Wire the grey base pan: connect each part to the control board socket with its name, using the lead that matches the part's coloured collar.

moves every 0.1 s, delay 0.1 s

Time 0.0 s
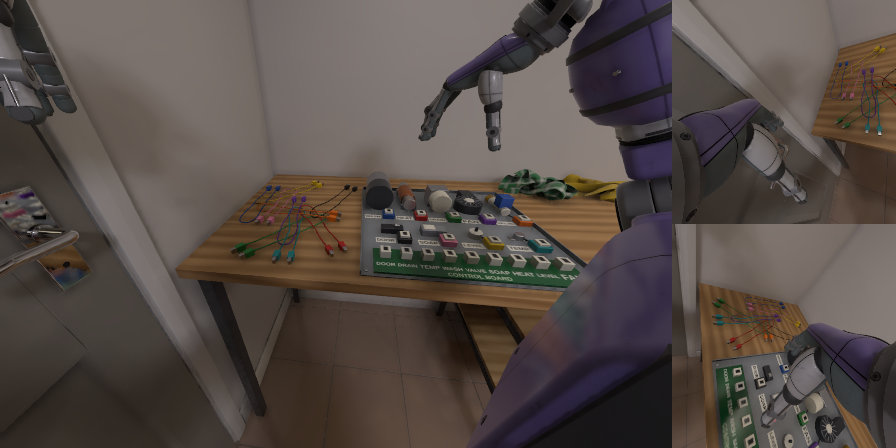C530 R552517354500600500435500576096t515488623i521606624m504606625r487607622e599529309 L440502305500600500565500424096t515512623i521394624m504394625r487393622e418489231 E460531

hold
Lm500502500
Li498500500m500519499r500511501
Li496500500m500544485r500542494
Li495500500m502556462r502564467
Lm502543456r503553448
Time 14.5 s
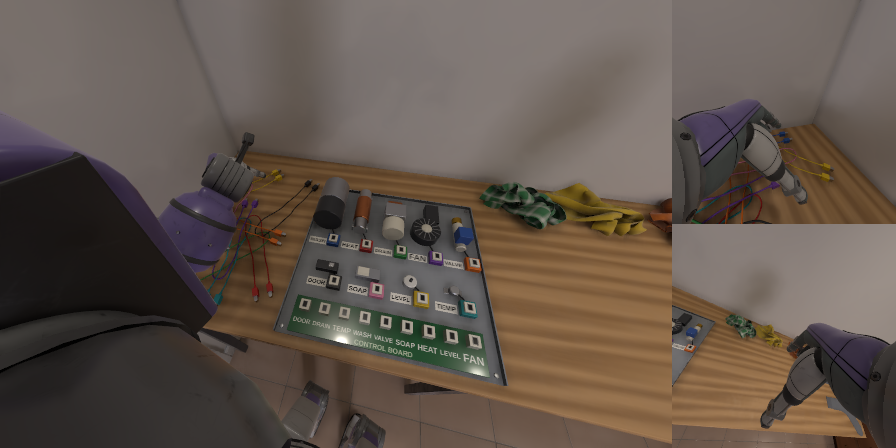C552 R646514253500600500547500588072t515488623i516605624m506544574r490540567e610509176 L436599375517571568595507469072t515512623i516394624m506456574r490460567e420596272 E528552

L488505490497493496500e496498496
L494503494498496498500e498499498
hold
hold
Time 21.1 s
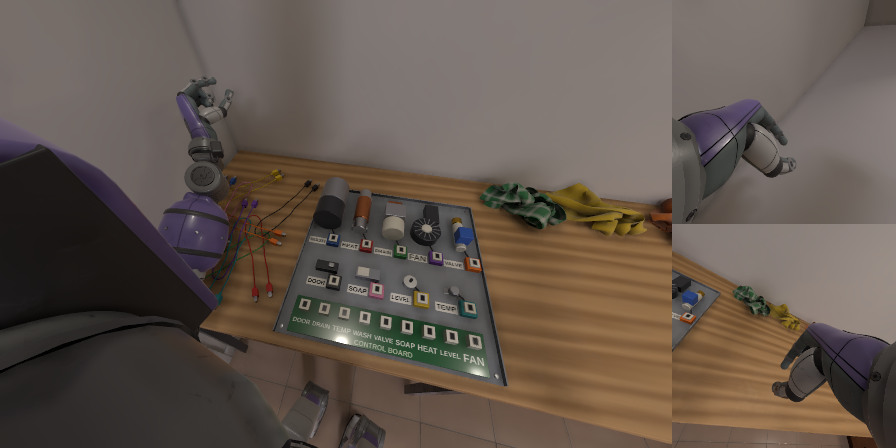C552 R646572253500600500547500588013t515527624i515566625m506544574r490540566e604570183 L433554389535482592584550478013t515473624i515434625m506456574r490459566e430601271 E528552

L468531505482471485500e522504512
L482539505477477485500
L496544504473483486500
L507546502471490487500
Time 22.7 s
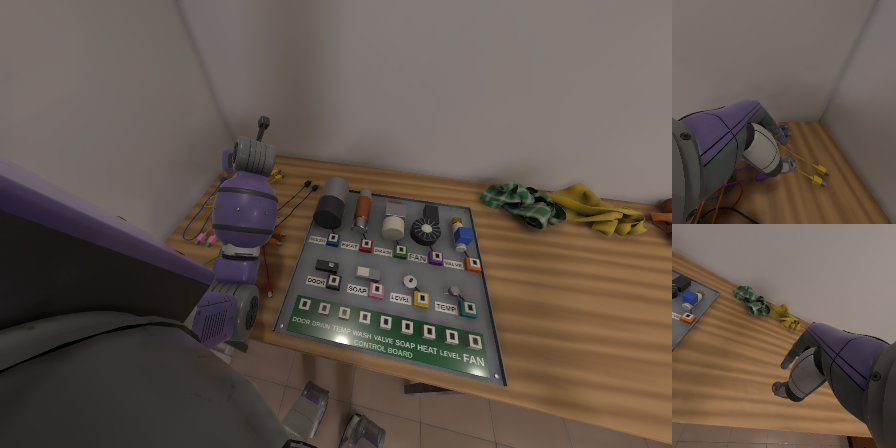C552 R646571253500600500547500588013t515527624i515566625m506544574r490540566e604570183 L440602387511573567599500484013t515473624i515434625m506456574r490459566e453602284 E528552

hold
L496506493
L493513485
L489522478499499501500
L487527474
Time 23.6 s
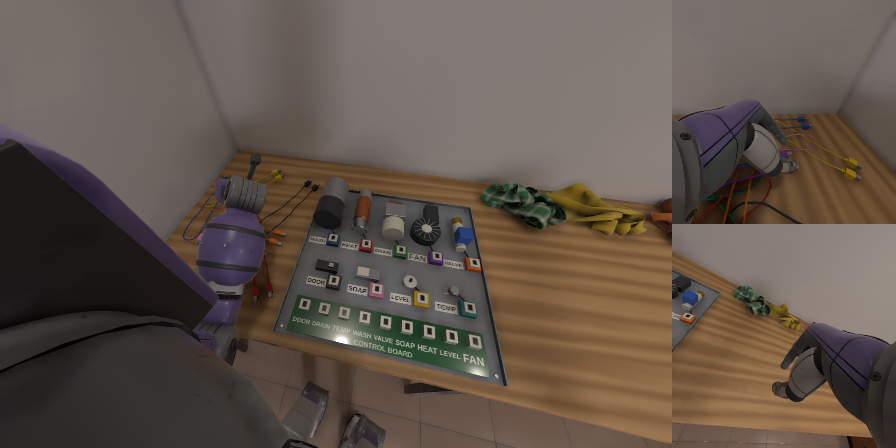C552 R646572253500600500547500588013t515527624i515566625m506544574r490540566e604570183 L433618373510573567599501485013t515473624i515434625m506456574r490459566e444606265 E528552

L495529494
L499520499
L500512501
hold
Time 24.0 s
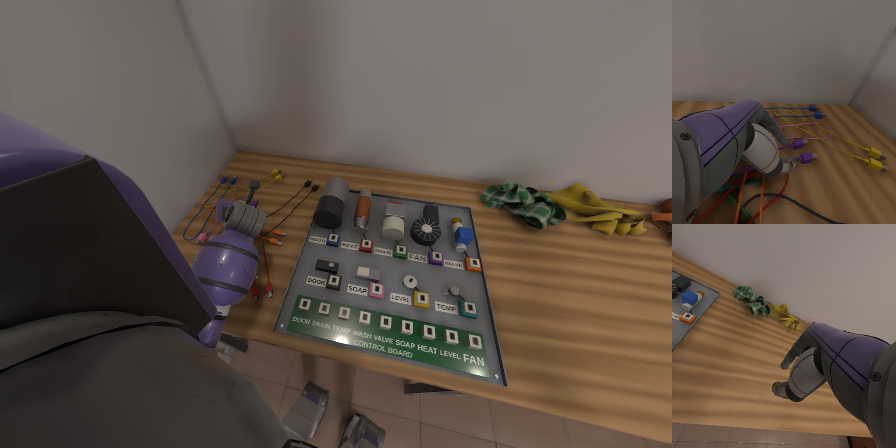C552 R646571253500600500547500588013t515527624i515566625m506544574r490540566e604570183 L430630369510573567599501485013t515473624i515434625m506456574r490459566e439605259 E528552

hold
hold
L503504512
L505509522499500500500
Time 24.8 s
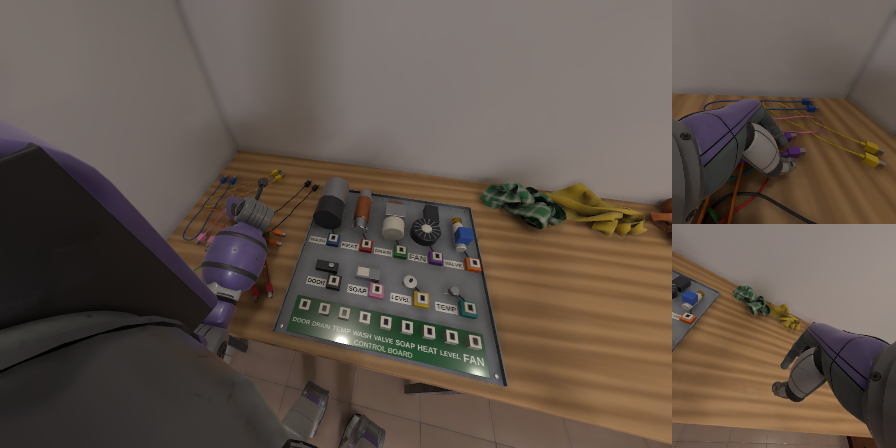C552 R646572253500600500547500588013t515527624i515566625m506544574r490540566e604570183 L432636378510574566599500485013t515473624i515434625m506456574r490459566e442605267 E528552

L499505503t500495500i500504500
L497503501
Lt500496500i500504500
Lt500496500i500504500
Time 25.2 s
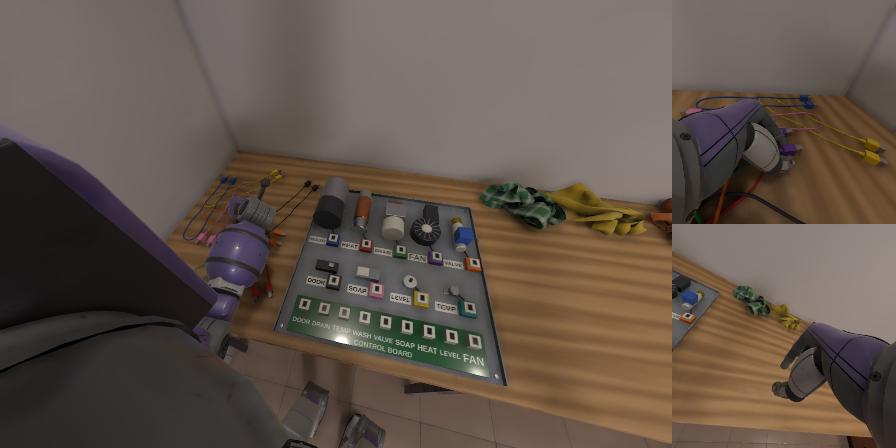C552 R646572253500600500547500588013t515527624i515566625m506544574r490540566e604570183 L432639380510574566599500485007t515469624i516438625m506457574r490459566e442605270 E528552

L499500500t499496500i500504500
Lt499496500i500504500
L500499500t499498499i500502499
L500495500t500494498i501506498m500500498r500500498
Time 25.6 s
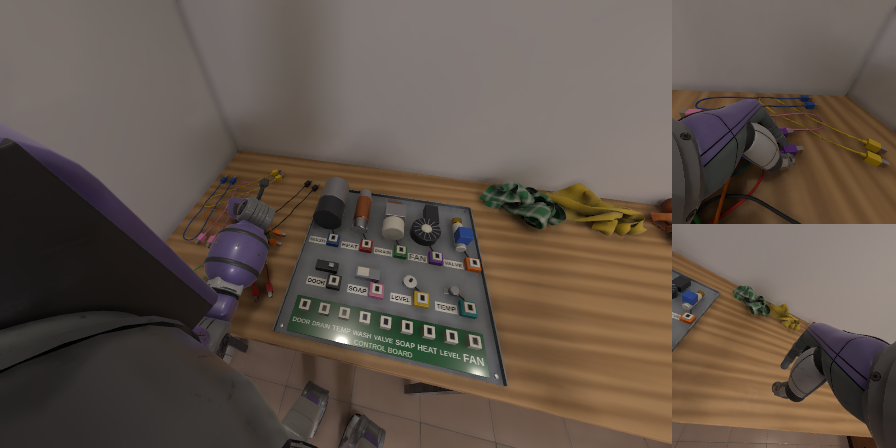C552 R646572253500600500547500588013t515527624i515566625m506544574r490540566e604570183 L432639380510574566599500485004t516467625i516440626m506457574r490459566e442605270 E528552

L500488500t501490497i502509497m500500497r500500497
L500478500t501494498i501505498m500500497
L500468500t500496499i500503499m500500497r500500497
L499459498m500500497r500500497
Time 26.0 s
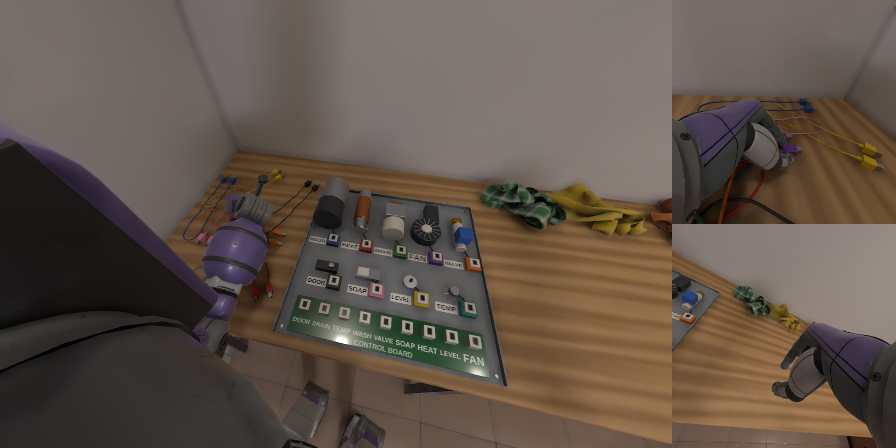C552 R646572253500600500547500588013t515527624i515566625m506544574r490540566e604570183 L432634380510574566599500485002t515466624i516441625m506456572r490459564e441605270 E528552

L498452496500499500500m500500497
L497446491501493502500t501495499i501505499m500500497r500499498
L496440487502486505500t501494498i501506498m500500497r500499498
L496438484504481506500t501493498i501507498m500500497r500499498
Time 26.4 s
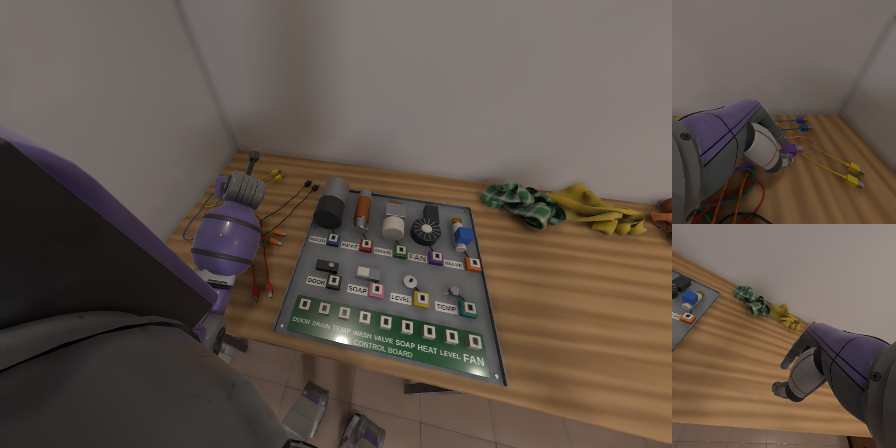C552 R646571253500600500547500588013t515527624i515566625m506544574r490540566e604570183 L431615378507574567599501489003t515466624i516441625m507456568r490459561e440604272 E528552

L495439482505478507500t501492497i501508497m500500497r500499497e524497524
L494440480506476509500t501491497i501509497e530496526
L494441479506476510500t502490497i502510497m500499498
L494442479507476511500m500499498r499499498e519490529
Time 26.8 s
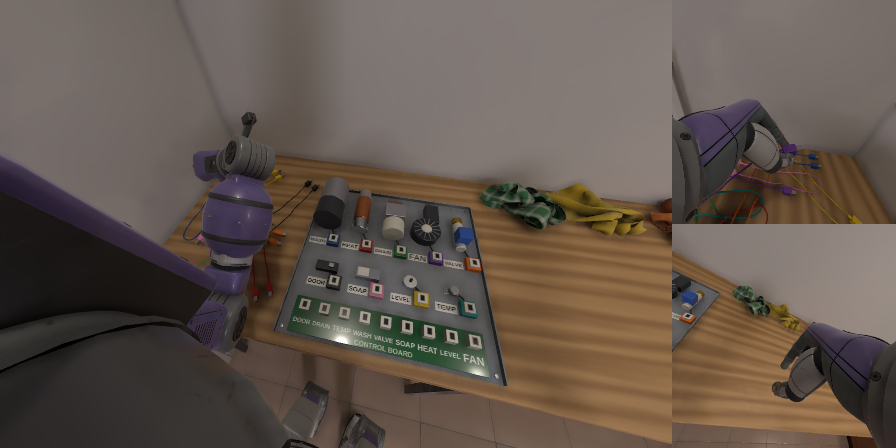C552 R646571253500600500547500588013t515527624i515566625m506544574r490540566e604570183 L427589370479569570598511518002t515466624i516441625m507456565r490458557e449603281 E528552

L493441480508477511500e521488529
L493442480509477512500t501490497e517486529
L493442480509478513500e518485528
L493442481509479514500e514483527
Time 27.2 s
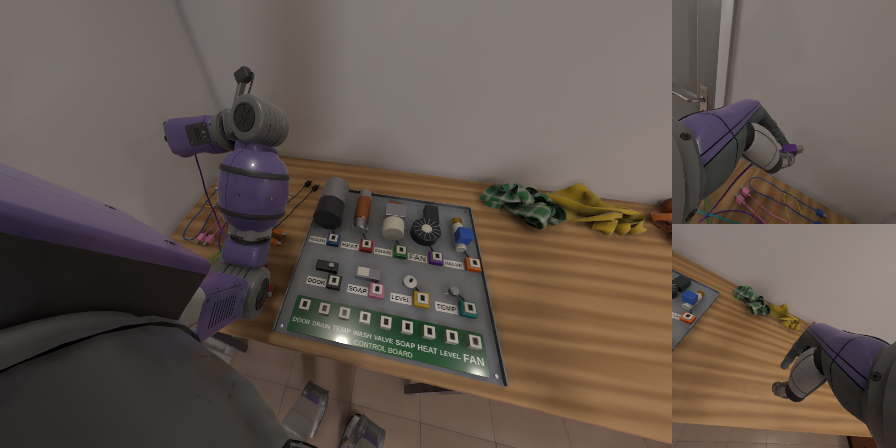C552 R646572253500600500547500588013t515527624i515566625m506544574r490540566e604570183 L423564361448556564584521550003t516466624i516441625m507455563r489457556e457598293 E528552

L493441482509480514500e517481526
L493441483508482514500e510479526
L493440483508484513500e512478526
L493439485507486513500e507475527
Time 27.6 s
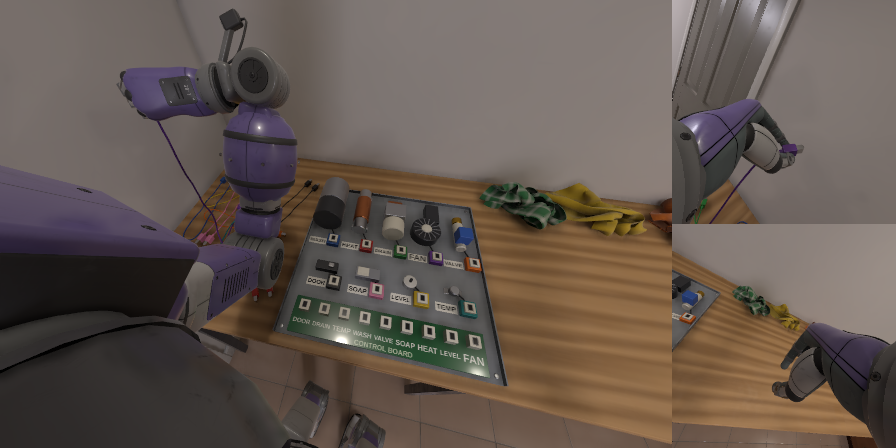C552 R646571253500600500547500588013t515527624i515566625m506544574r490540566e604570183 L420539353422536552562527574003t516466624i516441625m507455563r489457556e463590304 E528552

L494439487507487512500e511473526
L495438488505490510500e508468527
L496439490504493507500e503465527
L497445493502497505500e499465525
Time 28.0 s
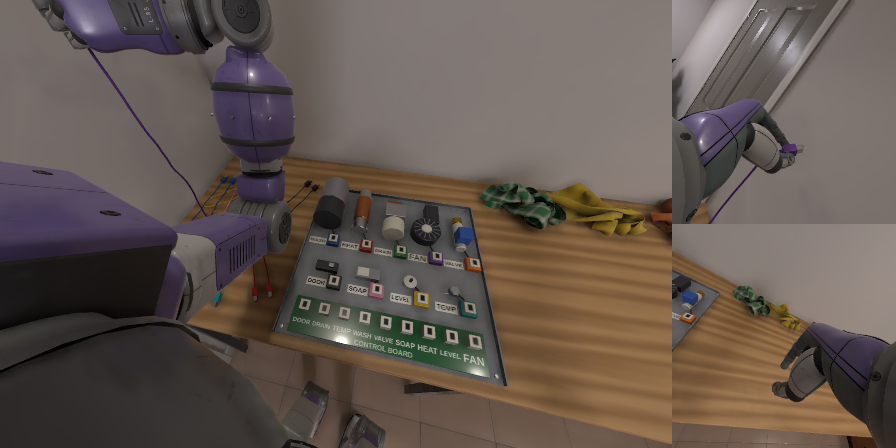C552 R646571253500600500547500588013t515527624i515566625m506544574r490540566e604570183 L416513347410519539543528586003t516466624i516442625m507455563r489457556e468579316 E528552

L498453495e500467521
L499464498500500501500
L499474499
L500487500
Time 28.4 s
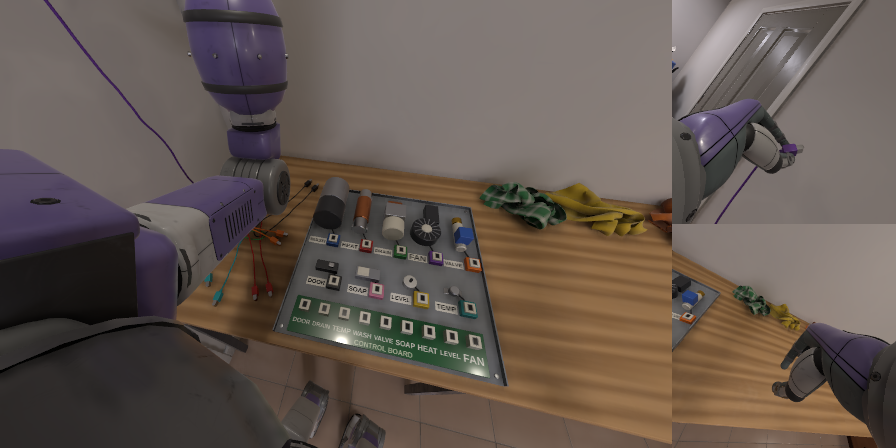C552 R646571253500600500547500588013t515527624i515566625m506544574r490540566e604570183 L415493344408515536539528588003t516466624i516442625m507455563r489457556e468565325 E528552

hold
hold
L500500500
hold
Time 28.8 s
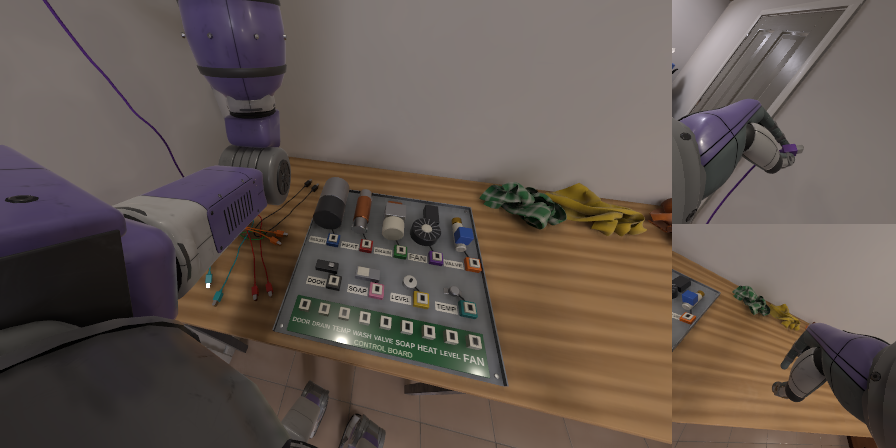C552 R646571253500600500547500588013t515527624i515566625m506544574r490540566e604570183 L415489344408514536539528588003t516466624i516442625m507455563r489457556e468562326 E528552

hold
hold
hold
Lt502490497
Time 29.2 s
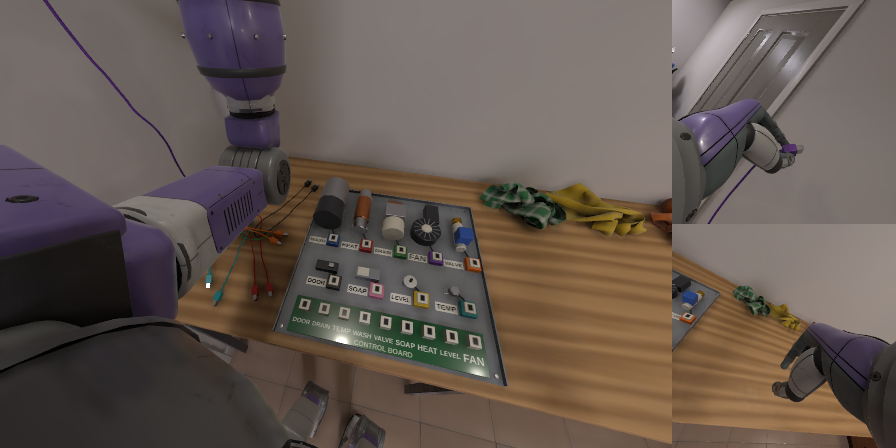C552 R646571253500600500547500588013t515527624i515566625m506544574r490540566e604570183 L415489344408514536539528588003t516466624i516442625m507455563r489457556e468562326 E528552

hold
hold
hold
hold
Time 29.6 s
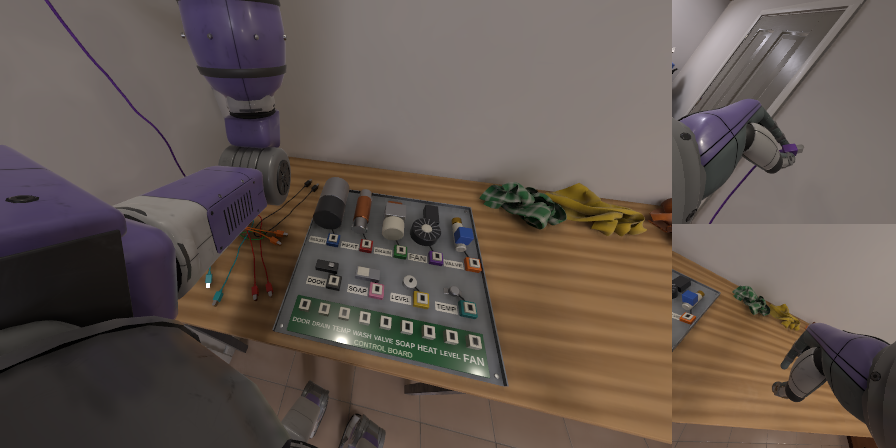C552 R646571253500600500547500588013t515527624i515566625m506544574r490540566e604570183 L415489344408514536539528588003t517466624i516442625m507455563r489457556e468562326 E528552

hold
hold
hold
hold
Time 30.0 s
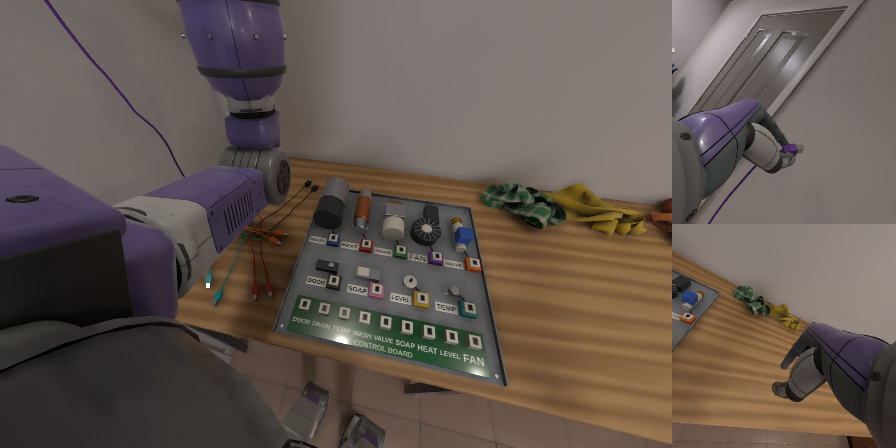C552 R646571253500600500547500588013t515527624i515566625m506544574r490540566e604570183 L415489344408514536539528588003t517466624i516442625m507455563r489457556e468562326 E528552

hold
hold
R502508492
R505516484
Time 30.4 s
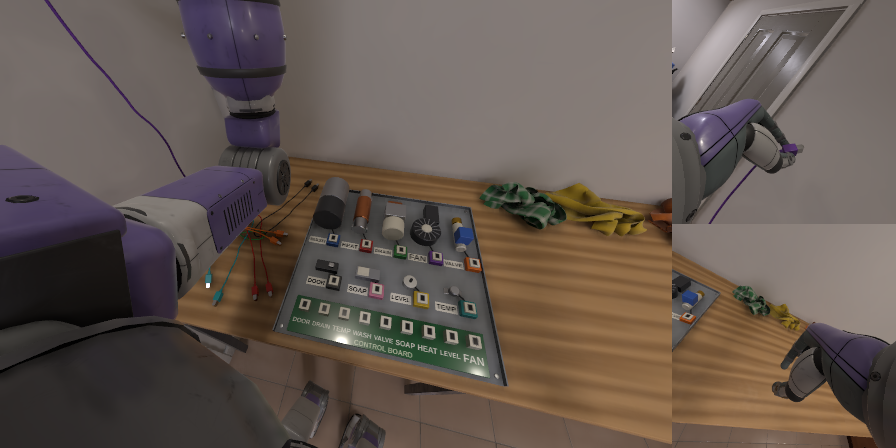C552 R646571253500600500547500588013t515527624i515566625m506544574r490540566e604570183 L415489344408514536539528588003t517466624i516442625m507455563r489457556e468562326 E528552

R508525476
R509530472
R509532470
R509530472
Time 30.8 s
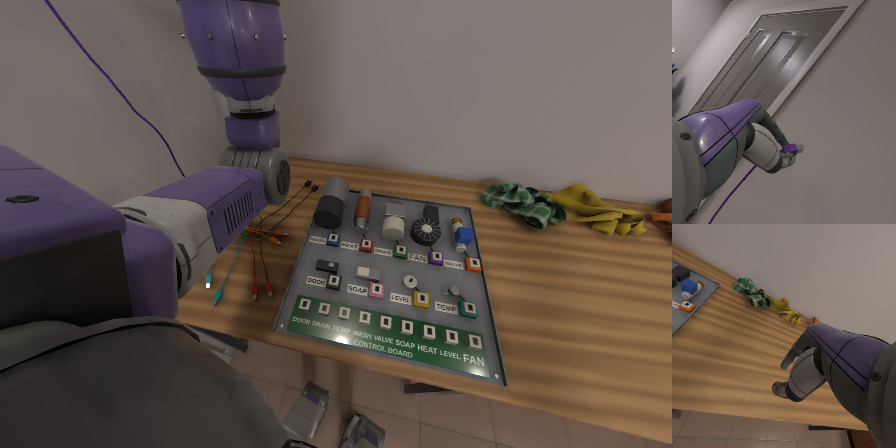C552 R648581244500600501547500588013t515527624i515566625m506544574r490540566e598576180 L415489344408514536539528588003t517466624i516442625m507455563r489457556e468562326 E528552

R508524477
R506518484
R503509491
hold
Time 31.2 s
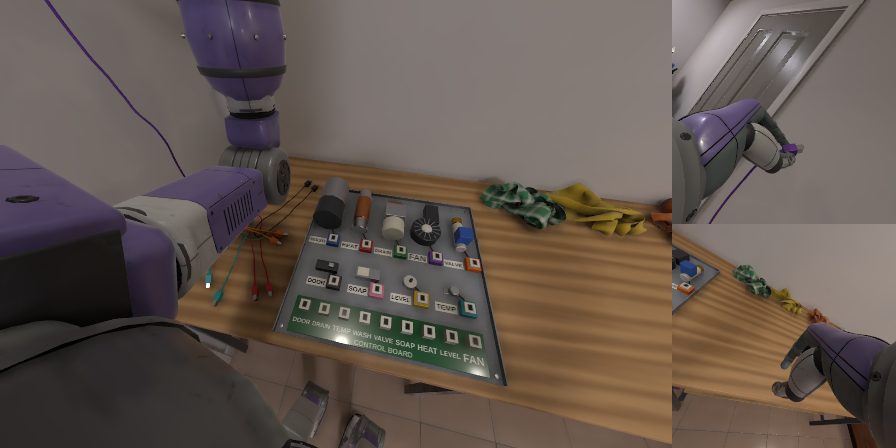C552 R652591234500600501547500588013t515527624i515566625m506544574r490540566e591581177 L415489344408514536539528588003t517466624i516442625m507455563r489457556e468562326 E528552

hold
hold
L507500499
L515500497
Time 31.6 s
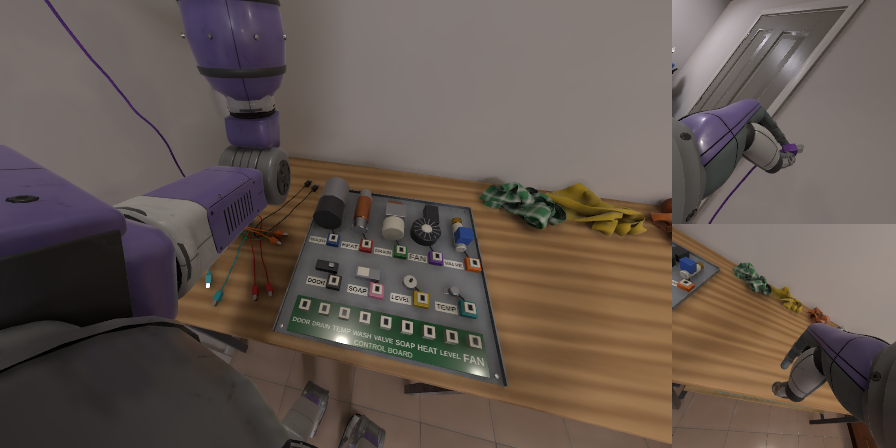C552 R652592233500600500547500588013t515527624i515566625m506544574r490540566e591581176 L416489344408514536539528588003t517466624i516442625m507455563r489457556e468562326 E528552

L523500495
L528500494
L533500493
L537500492t501492498i500508497e518499496
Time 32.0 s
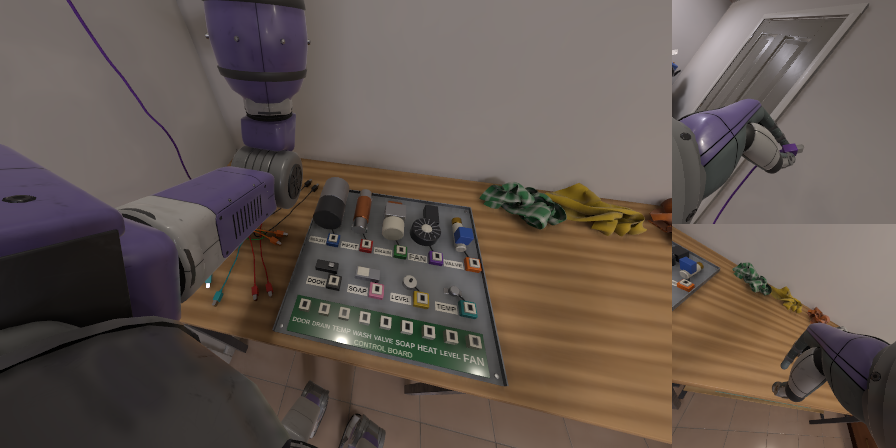C552 R652592233500600500547500588013t515527624i515566625m506544574r490540566e591581176 L426489342408514536539528588003t517466624i516442625m507455563r489457556e473562325 E528552

L538500492t501496499i500505498e517498496
L537500492t501495499i501506498m500500501r500500501
L533500493t501493498i501507498
L528500494t500494498i501506498
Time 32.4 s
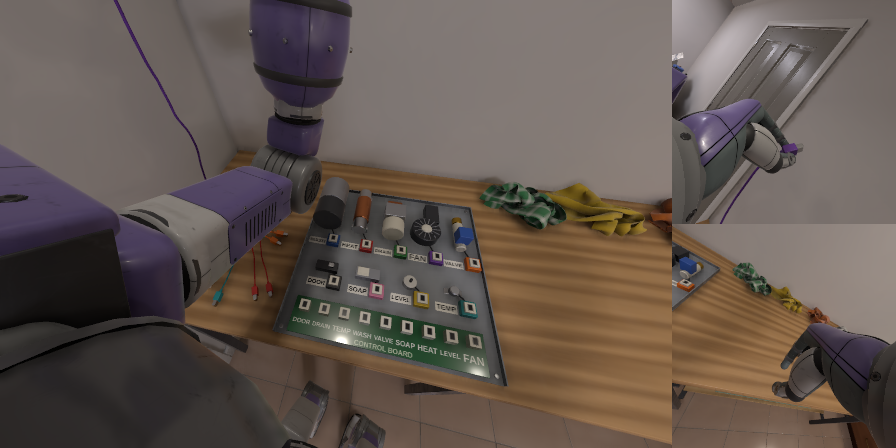C552 R652592233500600500547500588013t515527624i515566625m506544574r490540566e591581176 L441489339408514536539528588004t517467624i516442625m507455563r489457556e481561323 E528552

L521500496t499496499i500503499r501501501
L515500497m500501502r501501502
L508500498t500496499
Lm500501502
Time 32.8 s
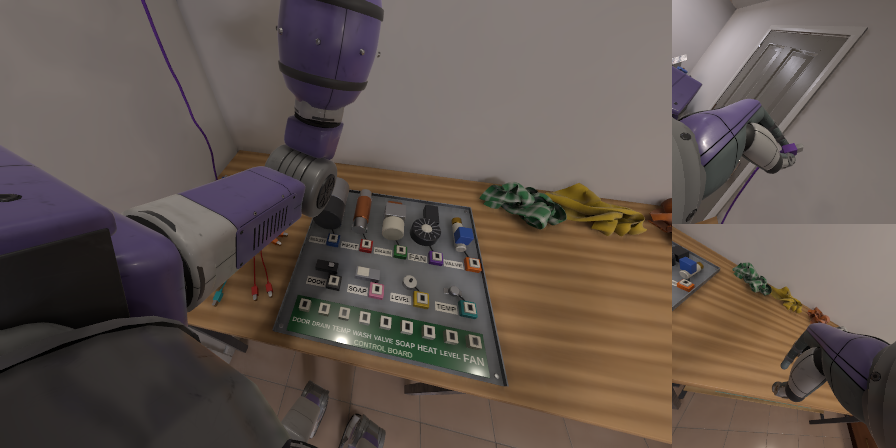C552 R652592233500600500547500588013t515527624i515566625m506544574r490540566e591581176 L449489337408514536539528588004t516467624i516441625m507456565r490458558e487561321 E528552

hold
hold
hold
hold
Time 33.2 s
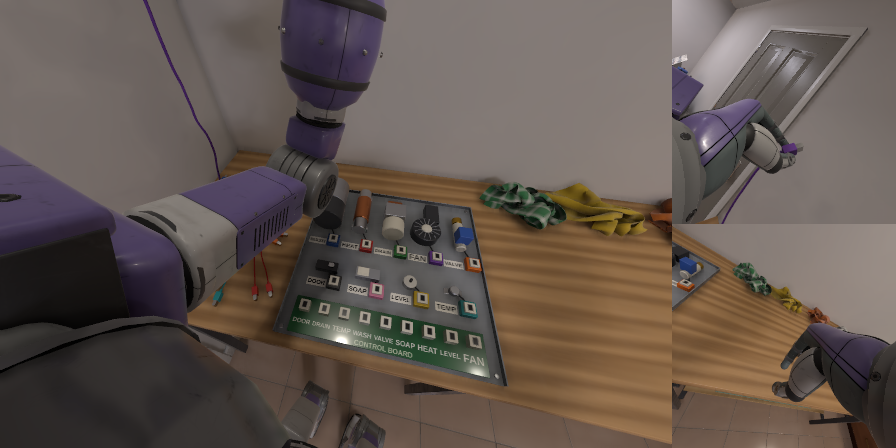C552 R652592233500600500547500588013t515527624i515566625m506544574r490540566e591581176 L450489337408514536539528588003t517467624i516441625m507456566r490458558e488561321 E528552

hold
hold
hold
hold
